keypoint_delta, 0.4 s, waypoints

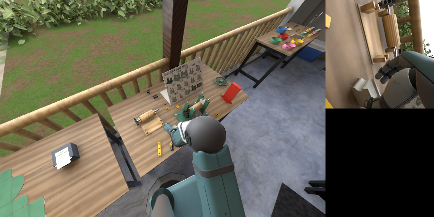R 70 815 337, 35 85 38, -74 0 67, 44, tips 15 17 125, 21 76 126, 4 77 125. Base. Head 68 57. Camera 1628, 0 84 54, 100 0 0

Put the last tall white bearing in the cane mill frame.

R500515499497501504503501498t500500500i501500500m499500500
